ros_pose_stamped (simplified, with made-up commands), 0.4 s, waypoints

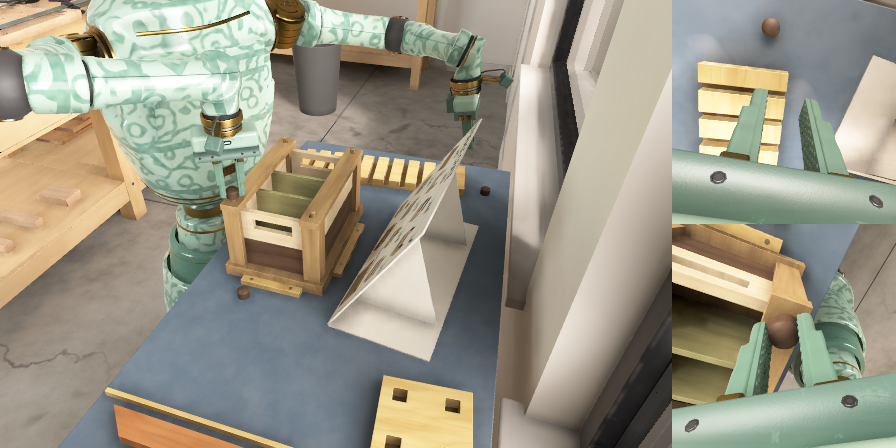R 381 -118 197, 0 -1 -100, -46 -89 1, 23. L 513 450 154, 18 10 -98, 49 -87 0, 27. Base. Camera 1066 -485 682, -59 54 -60, 67 74 0
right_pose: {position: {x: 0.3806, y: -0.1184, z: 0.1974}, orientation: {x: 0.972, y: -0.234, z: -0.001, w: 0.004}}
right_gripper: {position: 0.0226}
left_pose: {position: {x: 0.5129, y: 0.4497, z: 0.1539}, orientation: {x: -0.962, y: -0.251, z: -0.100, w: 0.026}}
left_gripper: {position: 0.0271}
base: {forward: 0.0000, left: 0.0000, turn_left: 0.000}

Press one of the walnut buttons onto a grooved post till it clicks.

right_pose: {position: {x: 0.3813, y: -0.1185, z: 0.1841}, orientation: {x: 0.972, y: -0.234, z: -0.002, w: 0.003}}
right_gripper: {position: 0.0000}
left_pose: {position: {x: 0.5135, y: 0.4498, z: 0.1534}, orientation: {x: -0.962, y: -0.251, z: -0.099, w: 0.026}}
base: {forward: 0.0000, left: 0.0001, turn_left: 0.000}
